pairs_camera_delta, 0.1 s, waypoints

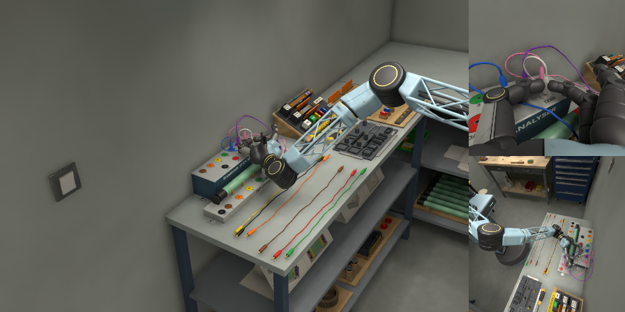R 71 -64 1963, -33 -45 83, 94 -23 25, 3, tips 0 -16 159, 30 95 176, 0 11 161, -30 94 177. Base. Camera 1099, -7 -85 -52

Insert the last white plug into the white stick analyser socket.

position x=+1 y=+12 z=+7 rotation rx=+0.9 ry=+0.0 rz=+0.5 grip=-3 thumb thumb_x=+0 thumb_y=+20 thumb_z=-14 index index_x=+0 index_y=+0 index_z=+0 middle middle_x=+0 middle_y=-30 middle_z=-22 ring ring_x=+0 ring_y=+1 ring_z=-1 | base forward=+0 left=+0 turn_left=+0.0
